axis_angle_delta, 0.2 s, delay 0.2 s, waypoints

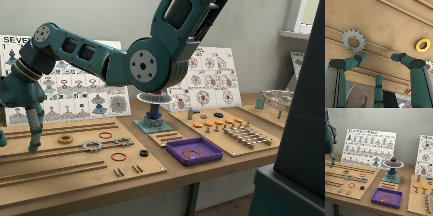R 450 260 58, 0 -1 -100, -21 -98 1, 68, tips 0 -43 152, 37 21 153, -36 21 153. Base. Camera -198 317 367, 79 -53 -32, -52 -84 11

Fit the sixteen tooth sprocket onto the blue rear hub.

position: 2.3 7.4 0.0; rotation: 0.04 -0.01 1.00 11.4; gripper: 6.7; thumb: 0.0 0.0 0.0; index: 0.0 0.0 0.0; middle: 0.0 0.0 0.0
base: 0.0 0.0 0.0
